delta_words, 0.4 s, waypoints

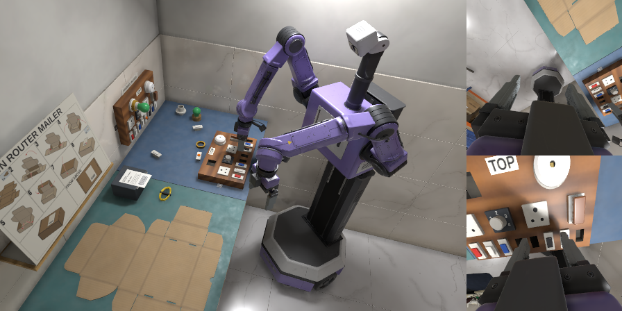R 124 1075 1203, 0 100 0, 21 0 98, 65. L 162 888 732, 0 100 0, -48 0 87, 94. Base. Camera 1162, 5 69 72, 100 -7 0

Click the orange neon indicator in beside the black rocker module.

R left 163 up 8 near 23 ccw 7 open 10 L left 1 tipaway 0 B500500500
